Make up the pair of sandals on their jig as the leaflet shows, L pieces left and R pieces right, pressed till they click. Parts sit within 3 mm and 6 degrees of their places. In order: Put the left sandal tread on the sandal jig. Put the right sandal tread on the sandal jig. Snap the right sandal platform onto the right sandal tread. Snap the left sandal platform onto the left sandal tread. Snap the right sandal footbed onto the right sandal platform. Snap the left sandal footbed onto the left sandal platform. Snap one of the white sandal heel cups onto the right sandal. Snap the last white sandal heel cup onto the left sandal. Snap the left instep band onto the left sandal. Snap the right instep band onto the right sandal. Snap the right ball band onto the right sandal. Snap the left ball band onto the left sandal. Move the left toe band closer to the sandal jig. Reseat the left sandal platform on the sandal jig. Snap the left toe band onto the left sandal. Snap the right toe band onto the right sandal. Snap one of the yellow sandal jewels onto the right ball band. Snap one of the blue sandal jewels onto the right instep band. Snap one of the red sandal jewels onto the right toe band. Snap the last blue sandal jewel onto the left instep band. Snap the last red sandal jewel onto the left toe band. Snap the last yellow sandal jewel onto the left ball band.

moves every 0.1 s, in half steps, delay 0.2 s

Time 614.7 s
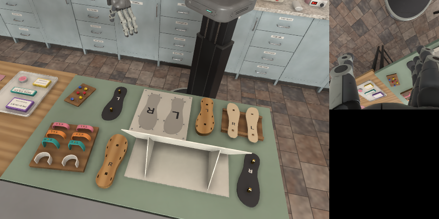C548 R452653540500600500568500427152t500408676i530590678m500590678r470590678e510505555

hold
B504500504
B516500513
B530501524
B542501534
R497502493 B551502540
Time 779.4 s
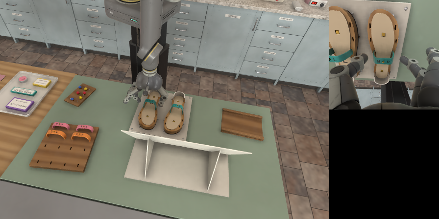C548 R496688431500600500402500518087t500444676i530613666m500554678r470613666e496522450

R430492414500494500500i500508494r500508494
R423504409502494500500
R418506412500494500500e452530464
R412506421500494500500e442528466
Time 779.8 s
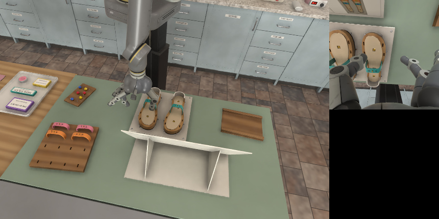C548 R481684414500600501401500514087t500444676i530625657m500554678r470625657e490522447

R405508427500494500500
R396508438498494500500
R392508449498494500500
R388508460498494502500
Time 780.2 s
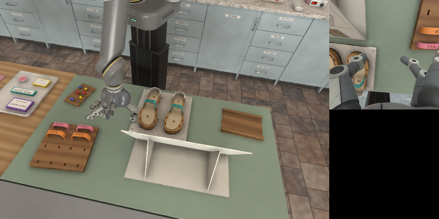C548 R460686398500600501400500510087t500444676i530625657m500554678r470625657e476529440

R386508468498494502500
R389510473498494500500
R398516479
R428520485500498500500
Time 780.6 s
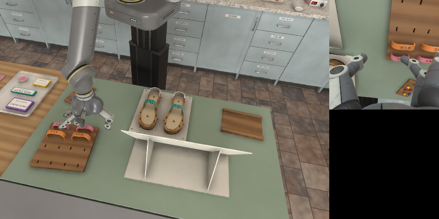C548 R435688390500600500400500504087t500444676i530625657m500554678r470625657e460535437

R459520490
R485512495498498502500
R496504499
hold
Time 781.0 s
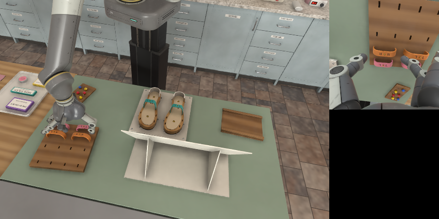C548 R424692387500600500400500503087t500444676i530625657m500554678r470625657e452541435

hold
R500516500500502500500
R502532500
R502540500
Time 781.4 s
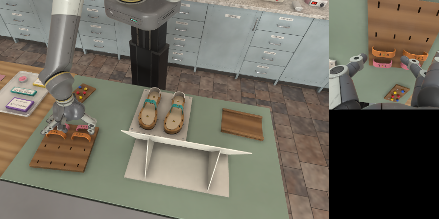C548 R424692388500600500400500503087t500444676i530625657m500554678r470625657e452541435

R500542500
R500534500
R500524500
R500512500
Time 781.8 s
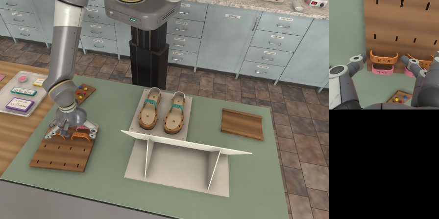C548 R424702388500600500400500503087t500444676i530625657m500554678r470625657e451549432

hold
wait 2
Rt500504500m500495500
Rt500505500
R500498500t500505500m500495500
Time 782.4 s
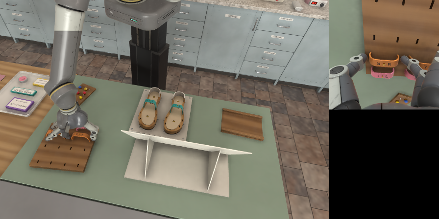C548 R424703388500600500400500503087t500444676i530625657m500554678r470625657e451550432

Rt500505500m500495500
Rt500505500m500495500
Rt500505500m500495500
Rt500502500
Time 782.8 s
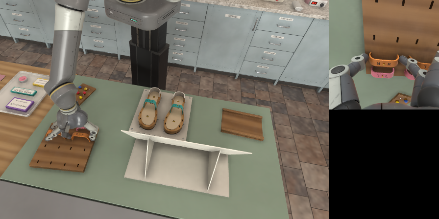C548 R424703387500600500400500503075t500449676i530625657m500548678r470625657e451550432

Rt500505500i500497503m500491500r500497503
Rt500508500i500492507m500487499r500492507
Rt500508499i500491508r500492507
Rt500509499i500491507m500487498r500491507
Ri500491506r500491507
Ri500493505r500493505
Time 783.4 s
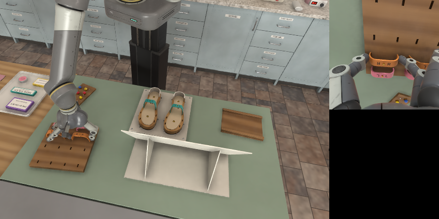C548 R424703388500600500400500503074t500450676i530617664m500547678r470618663e451550432

R500498502t500508499i500492505m500488498r500494504
R502482502t500507499i500492505m500490499r500497502
R504462501t500506499i500495503m500491499r500497502
R520448502t500505500i500497501m500492500r500498501
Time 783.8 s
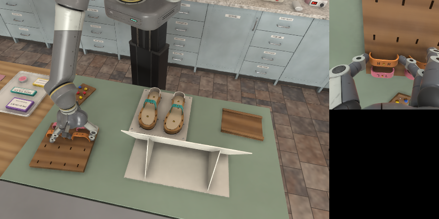C548 R424703388500600500400500503073t500450676i530609669m500547678r470609669e451549432

R542442505500502500500t500504500i500499500m500493500r500500499
R574454507502504500500i500500499r500502498
R600472510502504500500i500502499m500493499r500500499
R611488515502504500500i500503498m500494499r500499501
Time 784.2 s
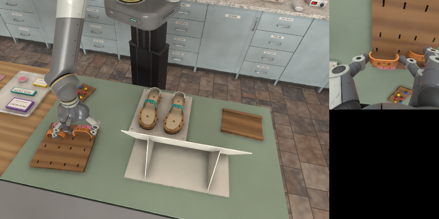C548 R431691388500600499400500505074t500450676i530603673m500547678r470606671e459538436

R610496519502504500500t500504500i500504498r500499500
R608500529500504500500i500503498r500501499
R606500540500504500500i500503498r500502499
R600498551500504498500
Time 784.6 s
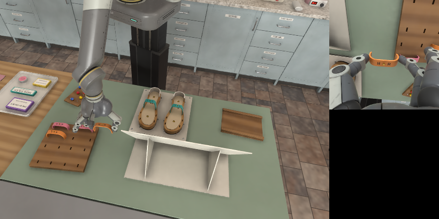C548 R452689391500600500400500508074t500450676i530605671m500547678r470607670e472534437

R593500562502504498500i500502499r500502499
R585500573502504500500i500502499
R580502580500504500500
R574504577500504498500
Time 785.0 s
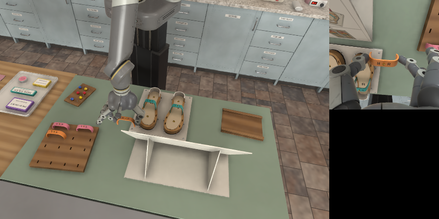C548 R475688402500600500401500511074t500449676i530608669m500547678r470609669e486529441

R563510570502504498500
R547516550
R529518528
R512512513
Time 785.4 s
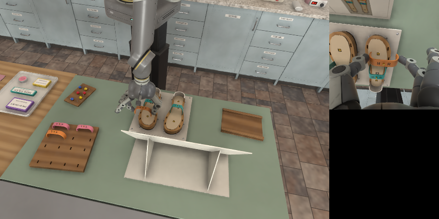C548 R491690419500600501401500514074t500449676i530610668m500547678r470609669e495526446

hold
hold
R500500500500502500500
hold
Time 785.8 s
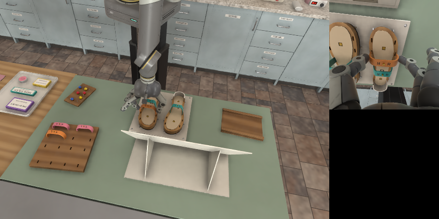C548 R495692423500600501401500514074t500449676i530610668m500547678r470609669e497527446

hold
R500504502t500506499i500502499m500491499r500502499
R502510502498498500500t500516498i500501499m500477496r500501499
R502512500t500526495i500497502m500462490r500497501
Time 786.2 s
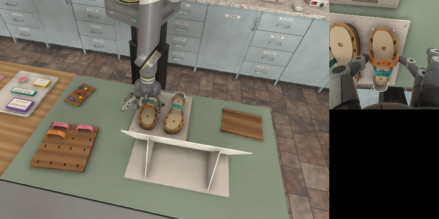C548 R495692423500600501401500515074t500449676i530610668m500547678r470609668e497528446

R500512500t500531493i500494504m500454486r500494504
R500514500t500531493i500492505r500492505
R500516502t500532493i500492504m500454486r500492505
R500518502i500494503r500493504
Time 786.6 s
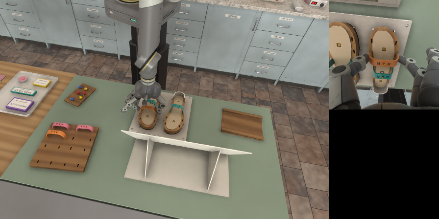C548 R496695423500600500401500514071t500451676i530607670m500546678r470607670e496530444

R500518500i500494503r500495503
R500520500t500531493i500494503r500496502
R500526500
R498526502
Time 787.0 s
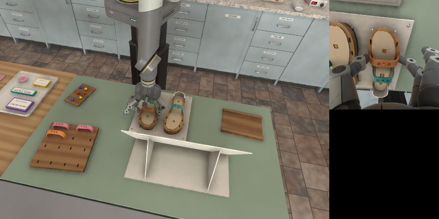C548 R496698423500600500401500515071t500452675i530599674m500546678r470599675e496532442

R498522502
R498514502r500498500
R498504502
R500504502
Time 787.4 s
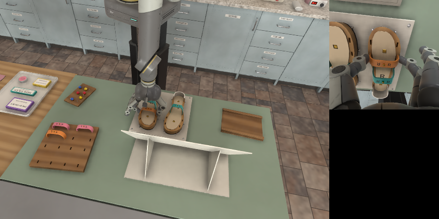C548 R496698423501600500401501515071t500452675i530595676m500546677r470597676e496532442

R500504502
hold
hold
R500502500t500524496m500465492
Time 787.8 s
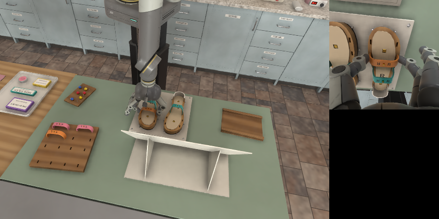C548 R496698423500600500401500515071t500451675i530595676m500546677r470595676e496532443

R500500500t500508499m500487499
Rt500499500m500501500
Rt500498500m500502500
Rt500497500m500503500
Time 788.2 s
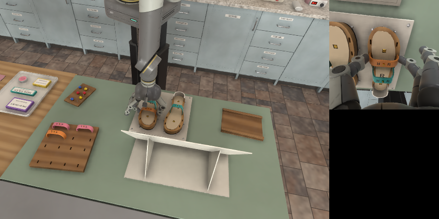C548 R496698423500600500401500515074t500450676i530595676m500547678r470595676e496532443

R500498500t500489500i500529482m500493500r500529482
R498480500t500497501i500524486m500482499r500524486
R496458499t500509500i500513492m500469494r500513493
R483442494t500521498i500494504m500460488r500493505
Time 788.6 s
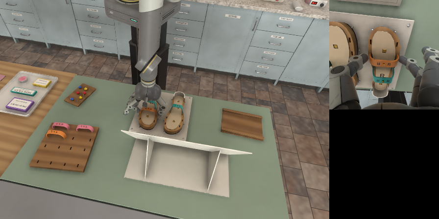C548 R495696423500600500401500515079t500443676i530615665m500545678r470615665e496530444

R462438486t500499500i500507494m500518501r500508494
R430454475m500534505
R404474468502498500500t500489500m500535506r500510491
R395490464r500504496
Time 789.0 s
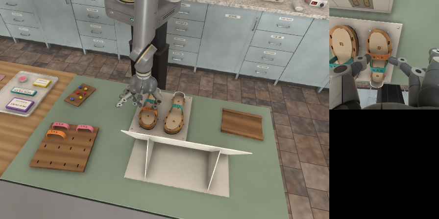C548 R487684420500600500401500514068t500449676i530621661m500541678r470621660e491521449

R395496464500498500500r500503497e422506482
R393500464
R393502466500498500500
R393502464r500505496
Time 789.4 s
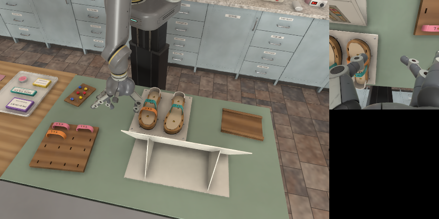C548 R463683412500600500401500513087t500444676i530624657m500554678r470621660e475522446

R395502464500498500500
R395502464r500503497
R395502466498498502500
R395504466
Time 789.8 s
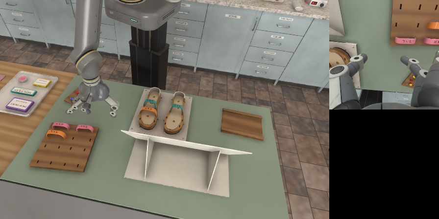C548 R439683404501600501401501511087t500444676i530624657m500554678r470625657e460526443

R395504464500498500500
R395508464500498500500r500499501
R397512464
R404518468
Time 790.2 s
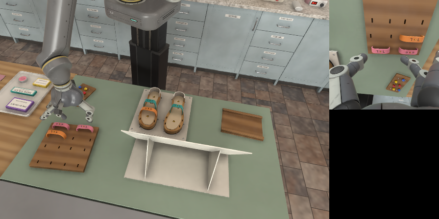C548 R415684396501600501400501509087t500444676i530624657m500554678r470625656e447533441

R418524473498498502500
R444530482
R471528490
R491516496
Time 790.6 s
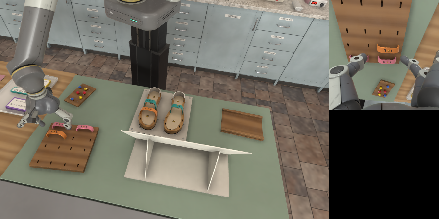C548 R397690390500600500400500508087t500444676i530624657m500554678r470624657e437544438

hold
R500500500
hold
R502504500
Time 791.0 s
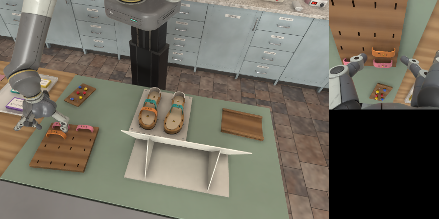C548 R396692390500600500400500508087t500444676i530624657m500554678r470624657e436546438

R504516501
R504530499
R502538498
R500540500
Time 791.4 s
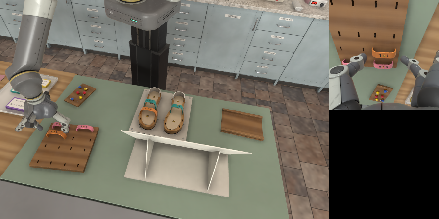C548 R397695390500600500400500508087t500444676i530624657m500554678r470624657e435549437

R500534502
R500524500
R500512500
hold
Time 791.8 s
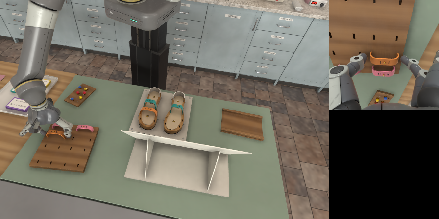C548 R397703390500600500400500508087t500444676i530624657m500554678r470624657e434554435

hold
hold
Rt500504500m500496500
Rt500505500m500495500
R498498500t500505500
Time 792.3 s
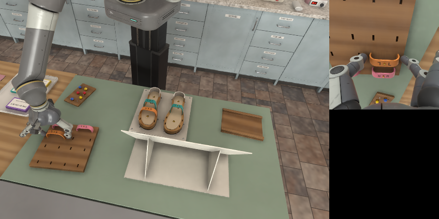C548 R397703390500600500400500508086t500444676i530624657m500554678r470624657e434555435

Rt500505500m500495500
Rt500505500m500495500
Rt500505500m500495500
Rt500502500m500497500
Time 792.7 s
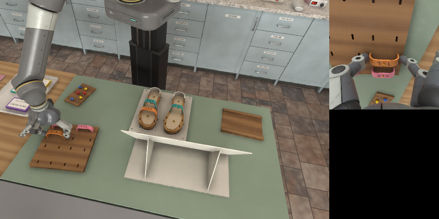C548 R396703390500600500400500508075t500450676i530624657m500549678r470624657e434555435

Rt500504500i500497503m500492499r500495504
Rt500507499i500493506m500487498r500493506
Ri500493506r500493506
Rt500509499i500492506m500487499r500492506
Ri500492506r500492506
Rt500509499i500492506r500492506
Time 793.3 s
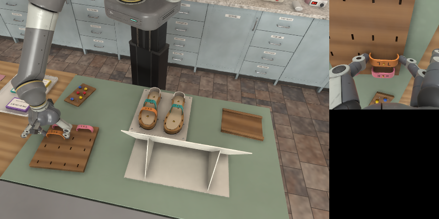C548 R396703390500600500400500508074t500450676i530617664m500547678r470617664e434555435

Ri500492505r500492505
Ri500492505m500487498r500492505
R500496500t500508499m500488498r500493504
R500480500t500507500i500494504m500490499r500493504
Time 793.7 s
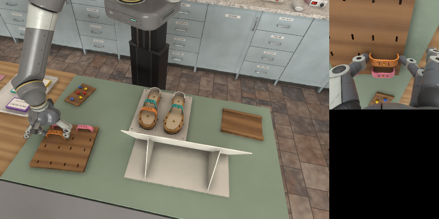C548 R396703390500600500400500508073t500451676i530607671m500547678r470606671e434555435

R502460500t500506500i500495502m500492499
R505436503500496500500t500505499i500498501m500493499r500498501
R515420507502490500500i500502499
R536412516502476500500t500504500i500502499m500494500r500502498
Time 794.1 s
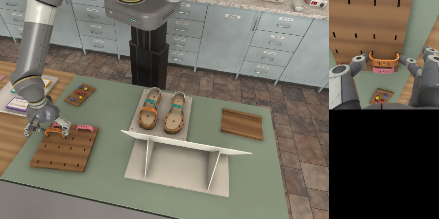C548 R397695390500600499400500507074t500450676i530601674m500548678r470600674e436547437

R558414526500460498500t500504500i500502498r500504497
R571432533500450498500i500503497r500505497
R578454537502444500500i500504497r500505497
R582474537502442500500i500504498m500494499r500504498
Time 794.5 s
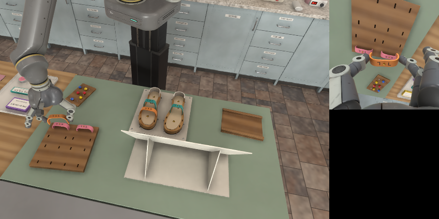C548 R408677395500600499402500480075t500450676i530604672m500548678r470604672e442529445

R583486535502444498500i500503498r500503498
R582492537502444498500
R580496537502444500500t500504500i500502499r500502499
R581500533502444500500r500502499
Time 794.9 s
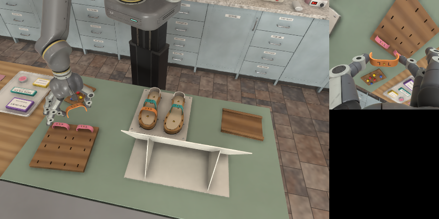C548 R427672403500600499421499439074t500450676i530608669m500548678r470607669e448519451

R583500532502444498500
R582500529502446498500
R582500527500444500500
R583500523500444500500
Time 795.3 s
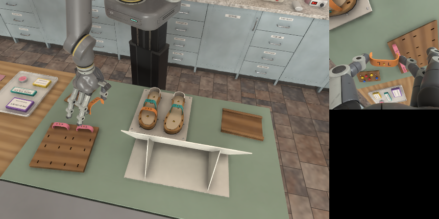C548 R445672411500600500454500411075t500450676i530610668m500548678r470609669e454515454

R586500520502444498500
R584500517502446498500
R583500515500446500500
R585500513500444500500
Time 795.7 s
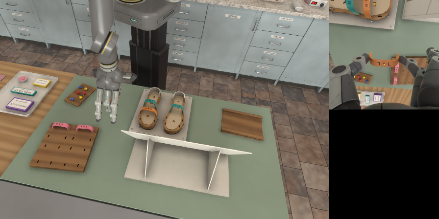C548 R464672415500600500497500400075t500450676i530610668m500548678r470609669e462513454

R588500510500444500500
R589500506500444498500
R587500504500444498500
R587500502500446500500
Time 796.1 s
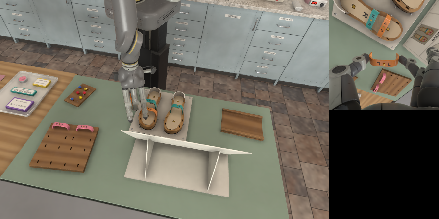C548 R484673417500600500540500409075t500450676i530610668m500548678r470609669e471512454

R590502500500446500500
R588508500500444500500
R588514498500444500500
R588524498500444500500
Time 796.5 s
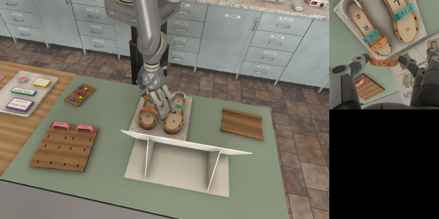C548 R504673417500600500575500434075t500450676i530610668m500548678r470609669e480515452

R586536499498446498500
R575556501498454498500
R557570500500464500500
R533564499500478500500
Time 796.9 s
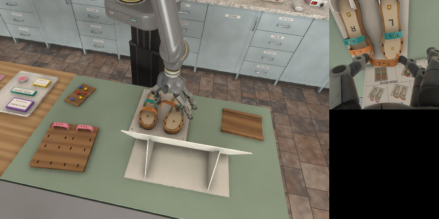C548 R523682417500600500595500470074t500450676i530610668m500548678r470609669e490524446

R513546499
R502522500498498498500
hold
hold
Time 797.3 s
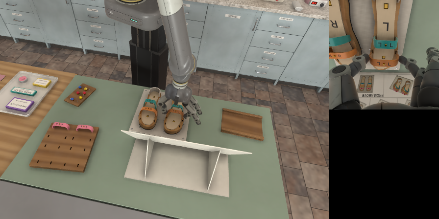C548 R527693417500600500598500480074t500450676i530610668m500548678r470609669e496533442

hold
hold
R498504502498500502500t500511499i500502499m500484498r500502499
R499510504t500521497i500499500m500469494r500499500
R501512504498500502500t500531493i500496503m500454487r500495503
